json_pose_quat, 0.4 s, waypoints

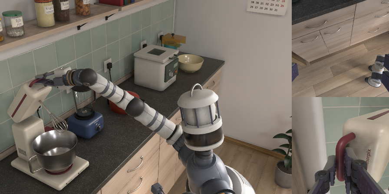R 635 -382 481, 82 -54 -21, -15 15 -98, 11. L 329 242 270, 26 -56 -78, -92 -39 -3, 120. Camera 516 863 1043, -23 -85 -48, -97 25 2
{"right": {"position": [0.635, -0.382, 0.481], "rotation": [0.313, -0.353, 0.692, -0.546], "gripper": 0.011}, "left": {"position": [0.329, 0.242, 0.270], "rotation": [0.169, 0.784, -0.526, 0.281], "gripper": 0.120}}

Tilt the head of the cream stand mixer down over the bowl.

{"right": {"position": [0.617, -0.363, 0.463], "rotation": [0.311, -0.354, 0.695, -0.544], "gripper": 0.008}}
